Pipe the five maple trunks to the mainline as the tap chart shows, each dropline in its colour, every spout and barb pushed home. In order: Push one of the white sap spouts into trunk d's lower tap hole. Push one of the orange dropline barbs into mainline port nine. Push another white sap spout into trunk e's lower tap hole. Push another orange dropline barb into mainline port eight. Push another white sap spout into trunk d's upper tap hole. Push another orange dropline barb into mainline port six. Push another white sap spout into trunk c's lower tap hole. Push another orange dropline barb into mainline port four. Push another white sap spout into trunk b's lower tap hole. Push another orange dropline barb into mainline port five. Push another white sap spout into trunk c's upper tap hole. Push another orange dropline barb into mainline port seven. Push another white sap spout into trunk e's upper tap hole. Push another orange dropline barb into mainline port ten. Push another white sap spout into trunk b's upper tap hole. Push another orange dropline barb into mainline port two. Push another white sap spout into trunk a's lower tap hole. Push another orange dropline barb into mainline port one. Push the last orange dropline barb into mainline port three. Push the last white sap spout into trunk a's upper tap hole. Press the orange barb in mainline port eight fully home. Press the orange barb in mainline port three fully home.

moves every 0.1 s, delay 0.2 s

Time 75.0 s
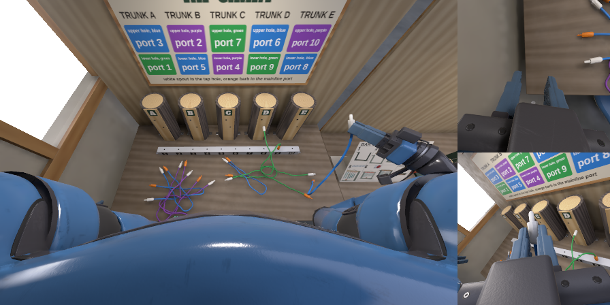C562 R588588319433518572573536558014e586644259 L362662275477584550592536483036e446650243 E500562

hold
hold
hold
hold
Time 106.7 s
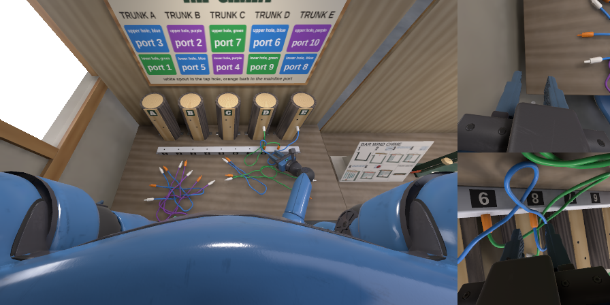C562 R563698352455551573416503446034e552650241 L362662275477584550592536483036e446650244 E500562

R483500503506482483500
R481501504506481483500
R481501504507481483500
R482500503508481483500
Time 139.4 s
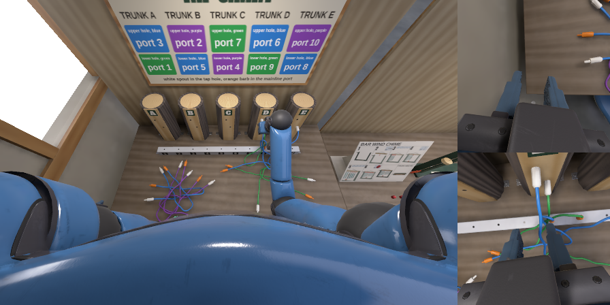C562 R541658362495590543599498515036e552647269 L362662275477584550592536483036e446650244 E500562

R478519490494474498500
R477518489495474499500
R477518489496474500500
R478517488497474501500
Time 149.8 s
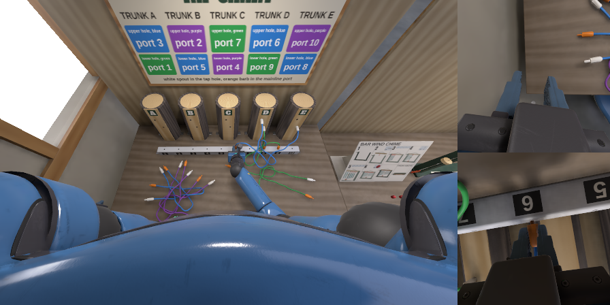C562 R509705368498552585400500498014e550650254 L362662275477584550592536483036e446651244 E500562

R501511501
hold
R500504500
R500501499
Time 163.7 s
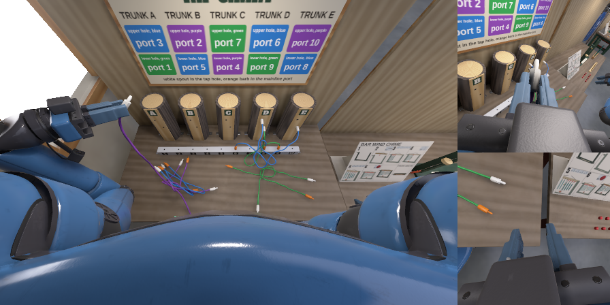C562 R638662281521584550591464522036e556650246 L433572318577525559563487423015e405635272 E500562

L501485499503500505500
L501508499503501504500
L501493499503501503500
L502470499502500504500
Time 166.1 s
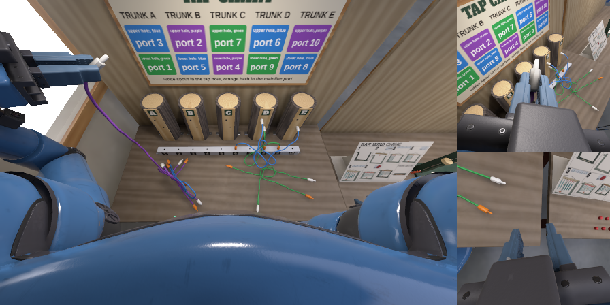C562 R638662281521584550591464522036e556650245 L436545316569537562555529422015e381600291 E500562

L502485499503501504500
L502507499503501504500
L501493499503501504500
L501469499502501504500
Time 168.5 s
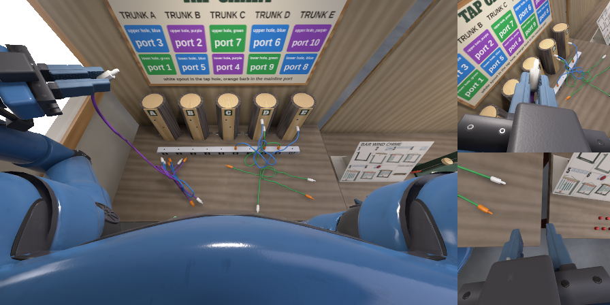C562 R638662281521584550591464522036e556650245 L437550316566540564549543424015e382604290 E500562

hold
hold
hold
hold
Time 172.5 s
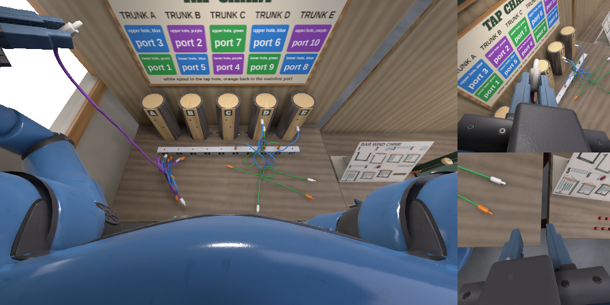C562 R638662281521584550591464522036e556650245 L427534326565540564548543424015e378589296 E500562

hold
hold
hold
hold
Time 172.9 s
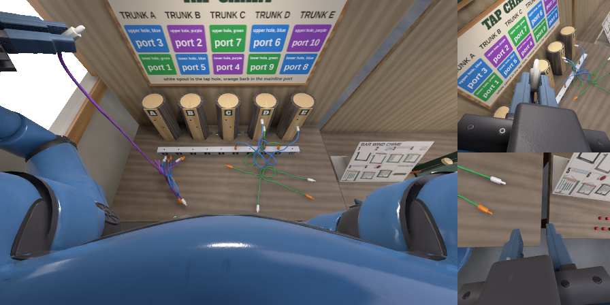C562 R638662281521584550591464522036e556650245 L427536326565540564548543424015e379591295 E500562

hold
hold
hold
R498499510500498500500
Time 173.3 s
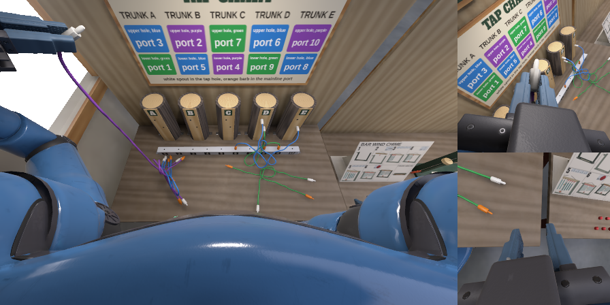C562 R638662281521584550591464522036e556650245 L427536326565540564548543424015e379591295 E500562

R495497523501495501503
R491495536503492501500
R488494545504490502506
R484494550503489502500
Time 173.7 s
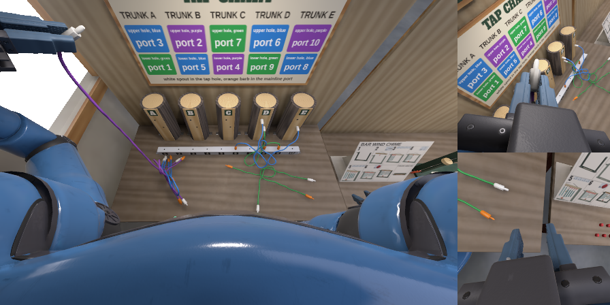C562 R636661288517583552590465526037e557650246 L427536326565540564548543424015e379591296 E500562

R480494551503488503500
R476493550504488503500
R473492549504489503505
R470492547504489503500
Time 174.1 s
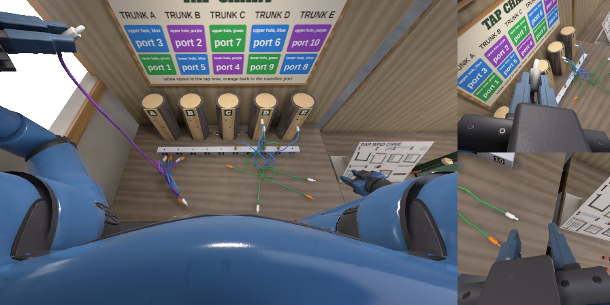C562 R628658310505581558585466540042e561650248 L427536326565540564548543424015e379591295 E500562

R466492544503488504503
R464492542503488504500
R462492541503489504503
R459492538503489504500
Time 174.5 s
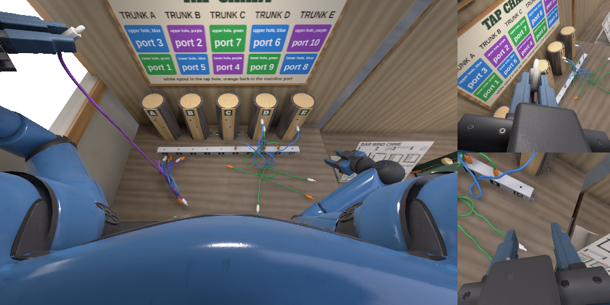C562 R614655330491579561579469552050e564650252 L427536326565540564548543424015e379591295 E500562

R456492535502489504503
R455492532502489504500
R454492531502489505503
R451492527501489505500
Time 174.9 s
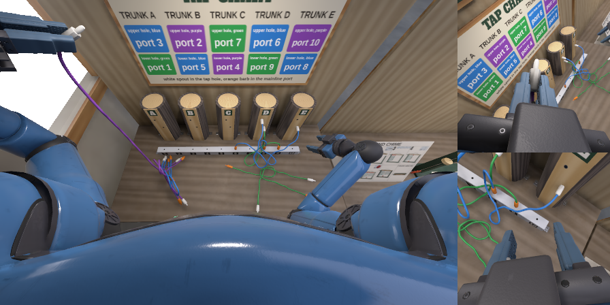C562 R595652346476576561571471564056e565649258 L427536326565540564548543424015e379591295 E500562

R449491523501489504503
R448491521501489504500
R448492519501489505503
R447491515500489505500
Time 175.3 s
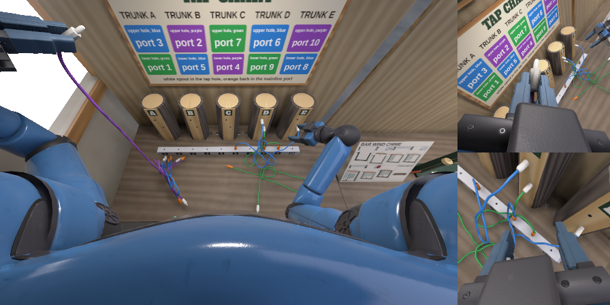C562 R573648357462573556561474575062e564648264 L427536326565540564548543424015e379591295 E500562

R445491511499490505500
R444492509500490505500
R445491507500490505500
R445491503499489504500
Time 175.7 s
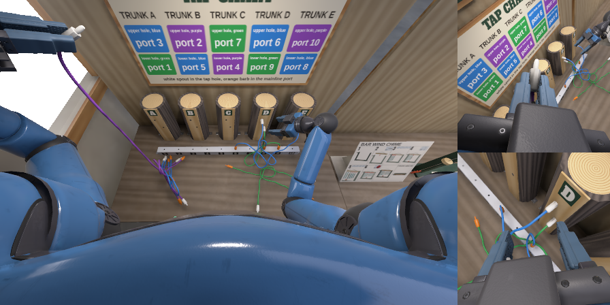C562 R549645363449571549550479584065e562647269 L427536326565540564548543424015e379591295 E500562

R445491499499489504500
R445491497499490504500
R444491495498490504500
R445491491498490504500
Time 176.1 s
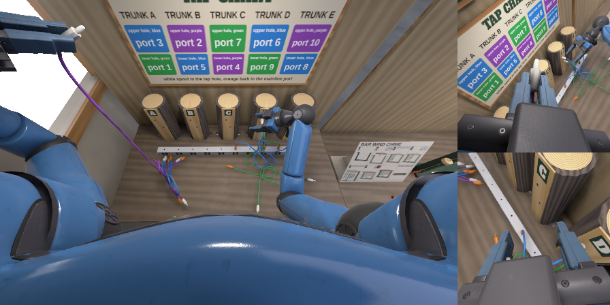C562 R525641364438568539538482591065e557646274 L427536326565540564548543424015e379591295 E500562

R446491487498490504500
R447491485498490504500
R448490484498490504500
R448490481497490504500
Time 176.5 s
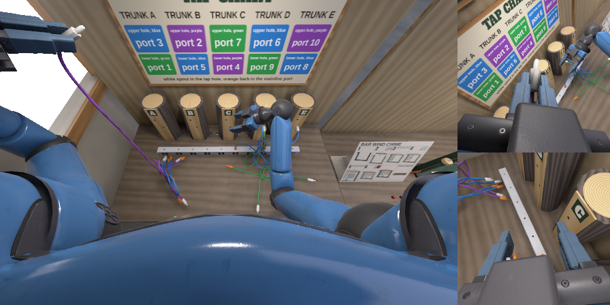C562 R500637359429566527524487596065e551644278 L427536326565540564548543424015e379591295 E500562

R449491478497490504500
R451491475497490503500
R453491472497490503500
R453490471497490503500
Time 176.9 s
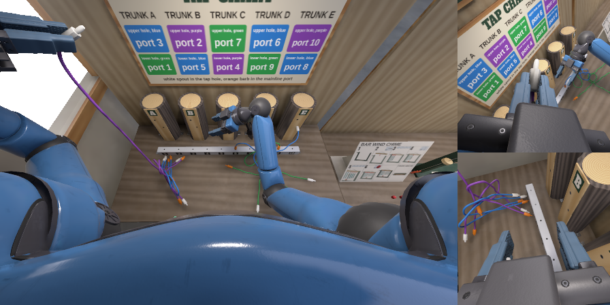C562 R477633350423563513510492599065e544643280 L427536326565540564548543424015e379591295 E500562

R454490470497490503500
R457491466497490503500
R459491463496491502500
R460494464496491502500
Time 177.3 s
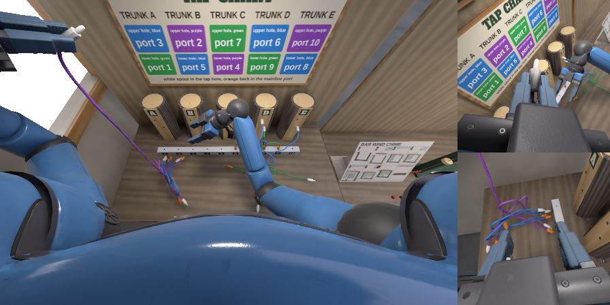C562 R457630337420560498495497600065e536641281 L427536326565540564548543424015e379591295 E500562

R461499467497491503500
R468512477499492504500
R476522488500494504500
R485523497500497503500
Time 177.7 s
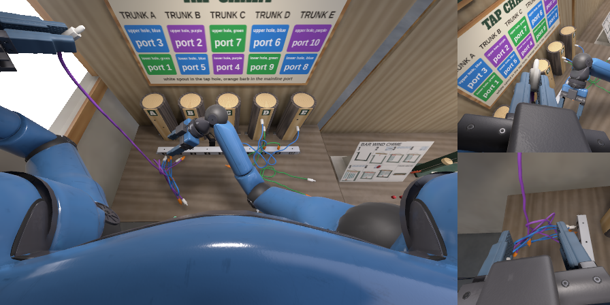C562 R440628322419557484482502598065e529640279 L427536326565540564548543424015e379591295 E500562

R493517501501499502500
R498509501
R500503500500500501500
hold
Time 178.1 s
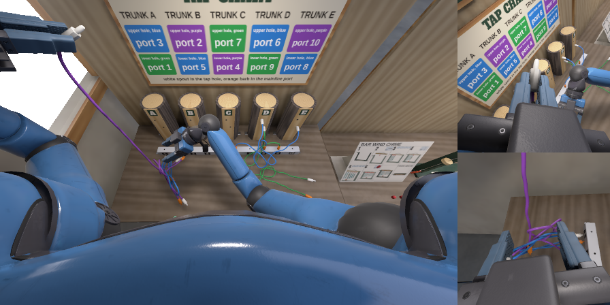C562 R434637320418554481477500597065e528641276 L427536326565540564548543424015e379591295 E500562

hold
hold
hold
R490500497500500500496
R479500494500500500490
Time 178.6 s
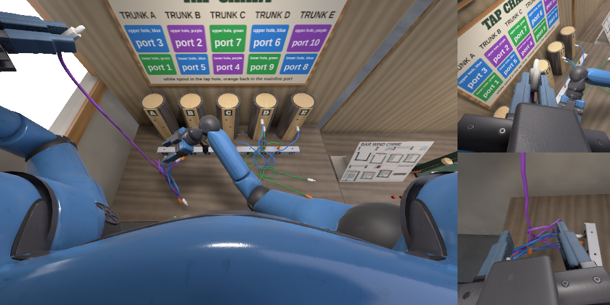C562 R434638320418553481477500597065e528641276 L427536326565540564548543424015e379591295 E500562

R471500492
R467500491500500500484
R465500491
R467500491501500500492
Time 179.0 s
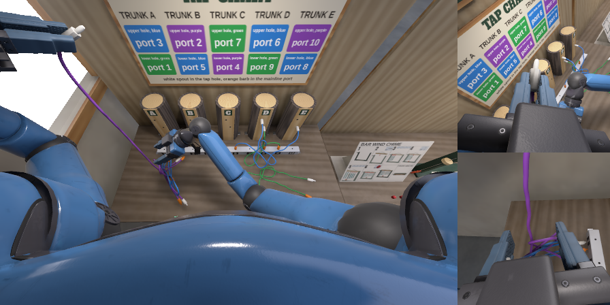C562 R424638317418553480477500597055e524639277 L427536326565540564548543424015e379591295 E500562

R472502492
R478505493500500500490
R489510495
R499513497500500501490
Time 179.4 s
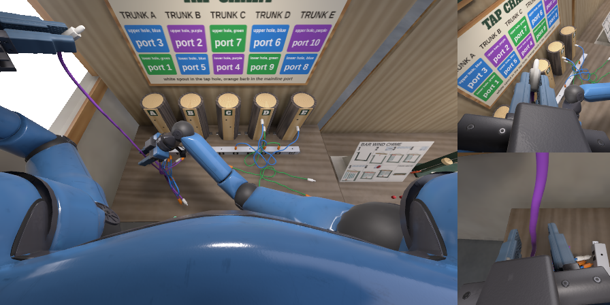C562 R410639313418553480477500597035e517636277 L427536326565540564548543424015e379591295 E500562

R503515497
R503516498
R503518498
R503519498
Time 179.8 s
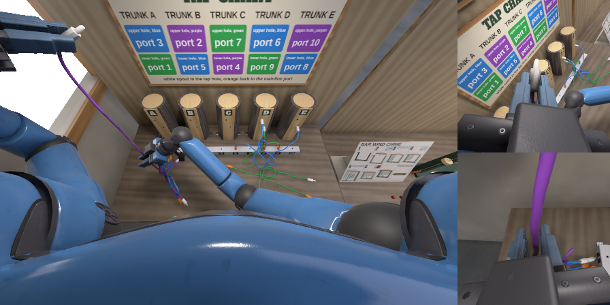C562 R409645312417553480476500597022e517636276 L427536326565540564548543424015e379591295 E500562

R503521497
R503521497
R503521497
R504522498
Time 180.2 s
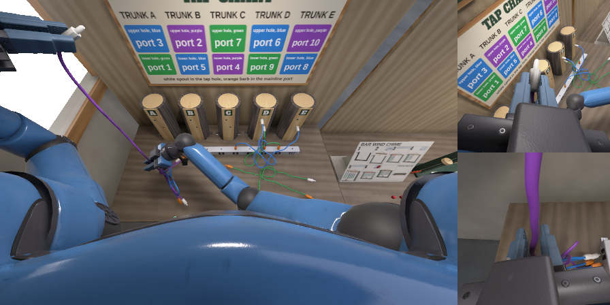C562 R410654311417553480476500597022e519638274 L427536326565540564548543424015e379591295 E500562

R504519498
R503515498
R501509499
hold
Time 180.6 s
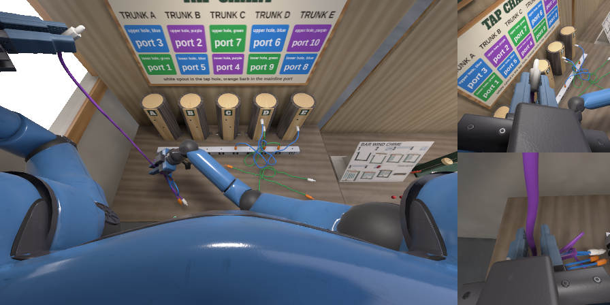C562 R411663310417553480477500597022e521640272 L427536326565540564548543424015e379591295 E500562

hold
hold
hold
R501500499
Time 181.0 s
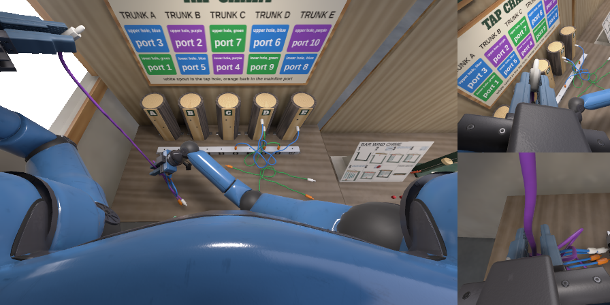C562 R411664310417553480477500597022e522640272 L427536326565540564548543424015e379591295 E500562

hold
hold
R500499499
hold
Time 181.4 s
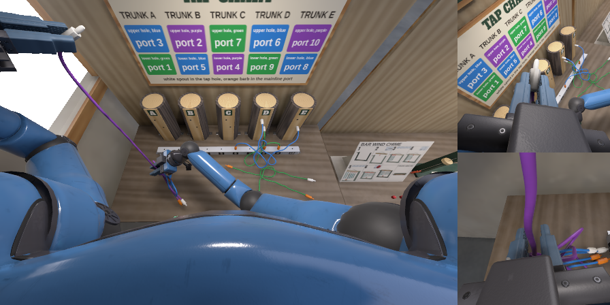C562 R411664310417553480477500597022e522640272 L427536326565540564548543424015e379591295 E500562

hold
hold
R501502499
R502504499
R502506499
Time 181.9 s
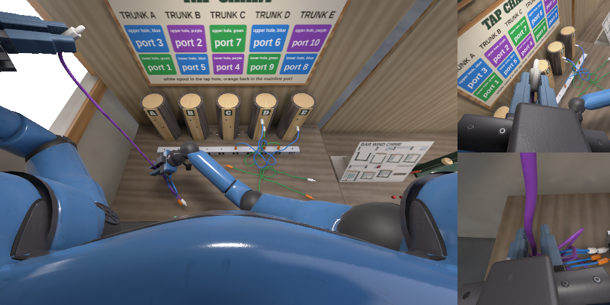C562 R411664310417553480477500597022e522640271 L427536326565540564548543424015e379591295 E500562

R501505499
R501505499
R501505500500500499497
R502505500
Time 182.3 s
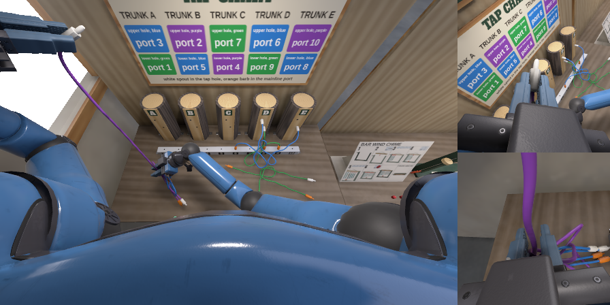C562 R412667309417553480477500597022e522641271 L427536326565540564548543424015e379591295 E500562

R502505499
R502506499
R501505499
R501505499
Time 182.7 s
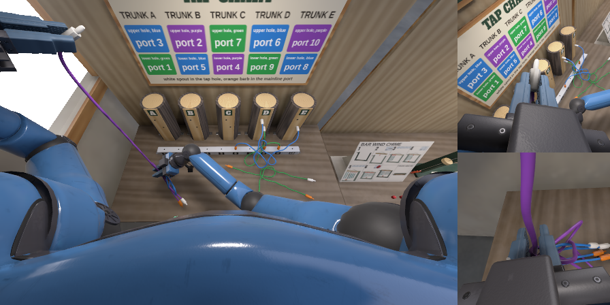C562 R413669309418554480477500597019e523641271 L427536326565540564548543424015e379591295 E500562

R501505499
R502505499
R502505500
R502505500 L501499500
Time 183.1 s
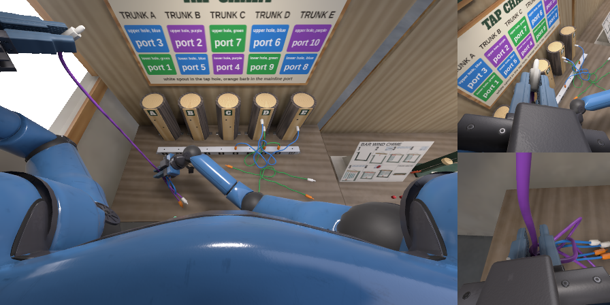C562 R413671309418554480477500597019e523641270 L427536326565540564548543424015e379591295 E500562

R501505499
R501506499
R501506499
R502505499
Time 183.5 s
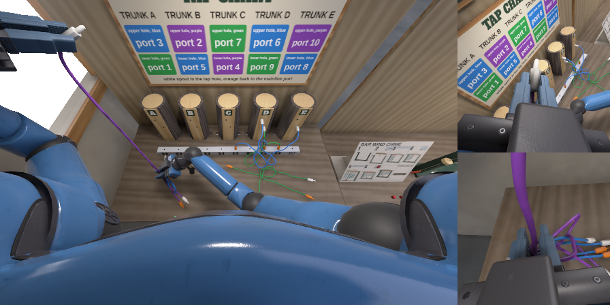C562 R413674309418553480477500597019e524642270 L427536326565540564548543424015e379591296 E500562

R502505499
R502506500
R501506500
R501505499
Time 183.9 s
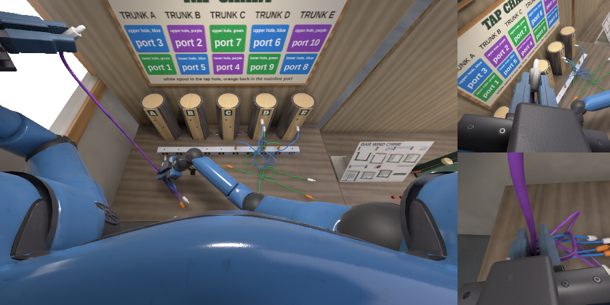C562 R414676308418553480477500597019e524642270 L427536326565540564548543424015e379591296 E500562

R501505499
R502505499
R502505500
R501505500
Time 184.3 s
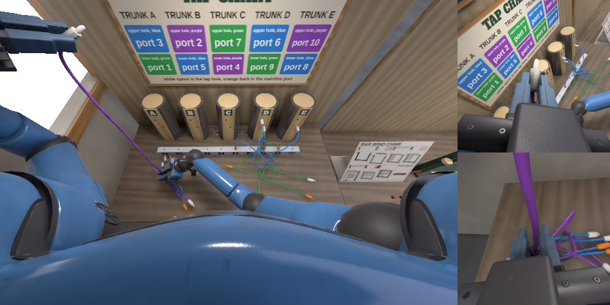C562 R415679308418554480477500597019e525642269 L427536326565540564548543424015e379591296 E500562

R501505499
R501505499
R502505499
R501505500
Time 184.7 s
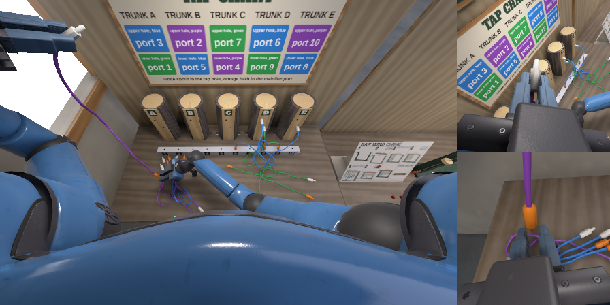C562 R415681308418553480477500597019e525642269 L427536326565540564548543424015e379591296 E500562

R501505500
R501505500
R502506499
R501505499
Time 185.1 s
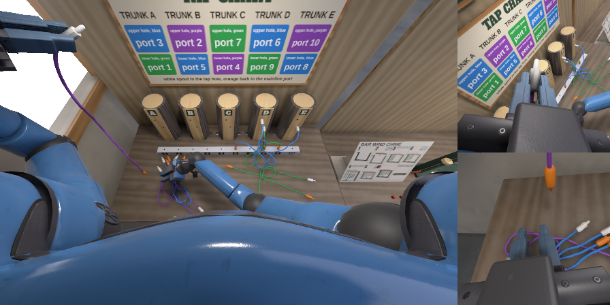C562 R416683308418553480477500597019e525642269 L427536326565540564548543424015e379591296 E500562

R501505499
R500505500
R500506500
R500505500
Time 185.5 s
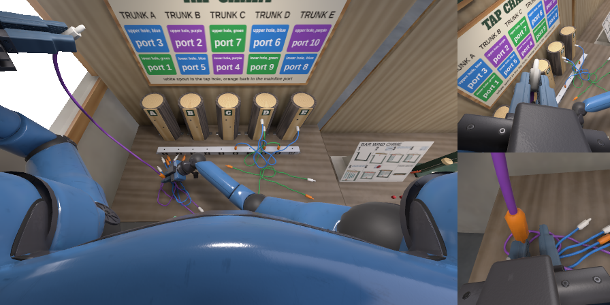C562 R416686308418553480477500597019e525642269 L427536326565540564548543424015e379591296 E500562

R501505500
R501505500
R501505500
R500505500
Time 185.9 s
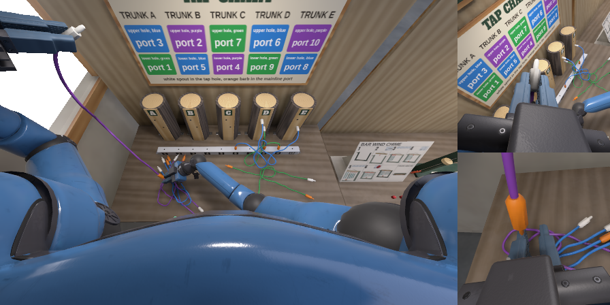C562 R416689308418554480477500597019e525642269 L427536326565540564548543424015e379591296 E500562

R500505500
R500505500
R501505500
R501506499
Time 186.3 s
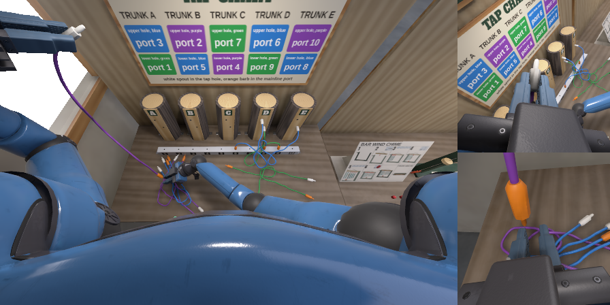C562 R416691308418553480477500597019e525642270 L427536326565540564548543424015e379591296 E500562

R501506499
R500505500
R500505500
R500505500
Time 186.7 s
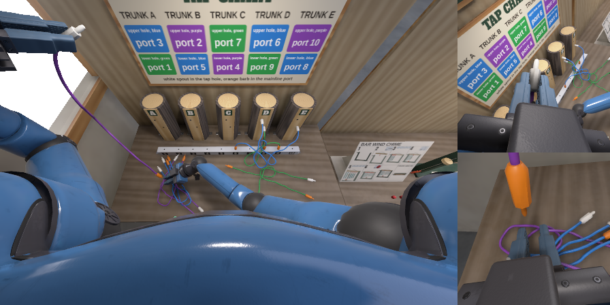C562 R416694308418553480477500597019e524642270 L427536326565540564548543424015e379591296 E500562

R501505500
R501506500
R501506500
R500505499
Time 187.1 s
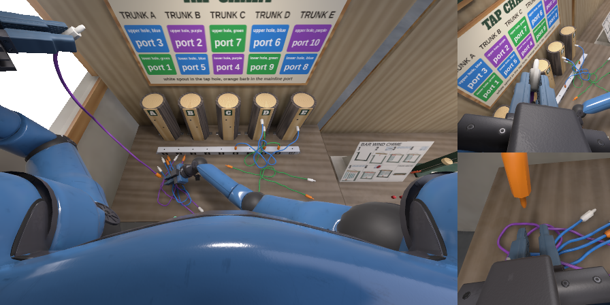C562 R417696308418553480477500597019e524641271 L427536326565540564548543424015e379591296 E500562

R500505499
R500505500
hold
hold
